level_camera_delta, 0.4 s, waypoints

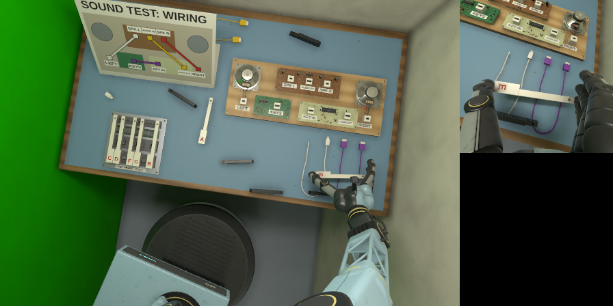R 367 1122 5, 2 78 63, 99 -9 9, 152, tips 0 -96 175, 30 91 177, 0 91 177, -30 93 176. Base. Camera 1205, -1 100 7, 100 1 0

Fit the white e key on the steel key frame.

R399498515500478501500t500503501i500500500m500500500r500496502 B500500500
